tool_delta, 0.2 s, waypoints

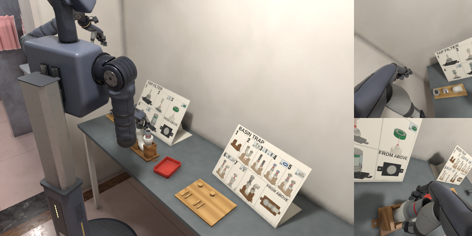R -187 842 1357, 0 100 1, 100 0 2, 47, tips 15 13 124, 24 74 125, 7 76 125, -10 43 56, -22 42 51. L -440 456 1599, 0 100 0, -48 0 -88, 96, tips 15 12 123, 21 -106 124, 4 -106 125, -13 -107 122, -28 -104 102. Base. Camera 1001, 2 50 87, 100 -3 0

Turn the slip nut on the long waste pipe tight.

R499499500500499492487t500500500r500499500l500500500 L500500500 B500500500
